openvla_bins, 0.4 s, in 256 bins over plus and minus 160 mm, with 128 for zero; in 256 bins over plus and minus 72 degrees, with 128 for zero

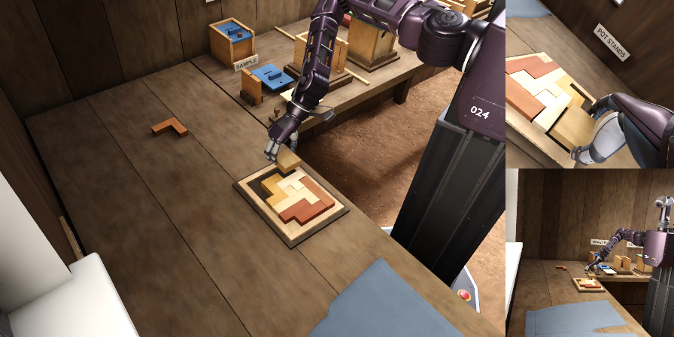R 81 -38 1052, 1 70 71, -82 42 -40, 50, tips 12 7 105, 20 70 105, 5 70 105, -8 35 47, -18 35 43. Base. Camera 795, -1 -70 -72

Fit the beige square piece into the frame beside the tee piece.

128 128 130 128 128 128 113 128 128 128 128 128 128 128 128 128 128 128 128 128 128 128 128 128 128
